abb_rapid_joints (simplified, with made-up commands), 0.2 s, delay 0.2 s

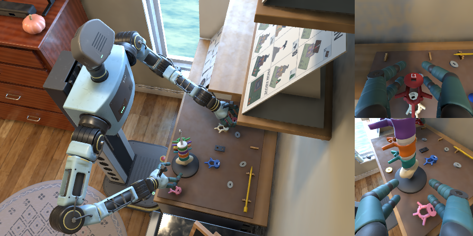R joints -3 84 -47 130 75 -10 61, 337 -170 878, 38 66 -64, 87 -50 0, 58, tips 19 -37 131, 19 37 131, -19 37 131, -19 -37 131. L joints 15 22 -33 103 -2 -63 128, 576 149 891, 75 -2 -66, -4 -100 -1, 29, tips 19 23 131, 19 -22 131, -19 -26 132, -19 26 132. Torso joints 753. Base. Camera 589 -631 2257, -19 47 -87, 97 24 -8
T_ROB_R: MoveAbsJ [-2.8,84.5,-46.6,130.2,74.7,-10.2,60.7], v10, fine, tool0;
T_ROB_R: g_MoveTo 57.8;
T_ROB_R: Set_thumb [19.0,-36.9,131.1];
T_ROB_R: Set_index [18.6,37.1,131.3];
T_ROB_R: Set_middle [-18.6,37.3,131.0];
T_ROB_R: Set_ring [-18.6,-37.2,131.0];
T_ROB_L: MoveAbsJ [14.8,21.8,-33.2,103.1,-2.0,-63.2,127.9], v10, fine, tool0;
T_ROB_L: g_MoveTo 29.0;
T_ROB_L: Set_thumb [18.6,22.8,131.2];
T_ROB_L: Set_index [18.6,-22.4,131.0];
T_ROB_L: Set_middle [-18.6,-26.3,132.1];
T_ROB_L: Set_ring [-18.6,26.0,132.3];
Set_torso [752.9];
Set_base [0.0,0.0,0.0];

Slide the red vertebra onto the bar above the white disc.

T_ROB_R: MoveAbsJ [-2.8,84.5,-46.6,130.2,74.5,-10.2,60.9], v10, fine, tool0;
T_ROB_R: g_MoveTo 58.1;
T_ROB_R: Set_index [18.6,36.9,131.3];
T_ROB_R: Set_ring [-18.6,-37.0,131.1];
T_ROB_L: MoveAbsJ [18.1,19.7,-38.5,117.3,7.9,-79.3,119.2], v300, fine, tool0;
T_ROB_L: g_MoveTo 29.3;
T_ROB_L: Set_thumb [18.6,22.9,131.0];
T_ROB_L: Set_index [18.6,-22.4,131.1];
T_ROB_L: Set_middle [-18.6,-12.8,128.6];
T_ROB_L: Set_ring [-18.6,13.2,128.2];
Set_base [0.0,-0.1,0.0];
